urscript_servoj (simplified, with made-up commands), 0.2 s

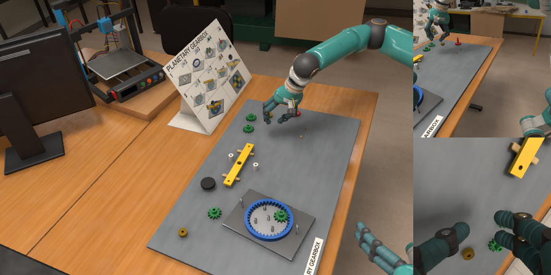R joints 91 85 -54 107 72 -84 39, 587 -354 839, 35 -16 -92, 93 14 33, 25, tips 0 -21 145, 12 20 147, -12 20 146. L joints 42 45 26 125 -58 89 -129, 374 170 959, -4 -96 -26, -100 5 -5, 126, tips 0 75 145, 12 -74 147, -12 -74 147. Torso joints 335. Base. Camera 634 577 1575, 15 -74 -65, -99 -10 -12
right: servoj([1.5931, 1.4800, -0.9396, 1.8635, 1.2599, -1.4606, 0.6844])
right: rq_move(205)
right: set_thumb([0.000, -0.021, 0.145])
right: set_index([0.012, 0.020, 0.147])
right: set_middle([-0.012, 0.020, 0.146])
left: servoj([0.7273, 0.7941, 0.4465, 2.1840, -1.0115, 1.5461, -2.2491])
left: rq_move(0)
left: set_thumb([0.000, 0.075, 0.145])
left: set_index([0.012, -0.074, 0.147])
left: set_middle([-0.012, -0.074, 0.147])
set_torso([0.335])
set_base([0.000, 0.000, 0.0000])

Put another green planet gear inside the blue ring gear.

right: servoj([1.5023, 1.5855, -0.9287, 1.8544, 1.2357, -1.3304, 0.5906])
right: set_index([0.012, 0.021, 0.147])
right: set_middle([-0.012, 0.020, 0.147])
left: servoj([0.7254, 0.7925, 0.4448, 2.1827, -1.0131, 1.5473, -2.2513])
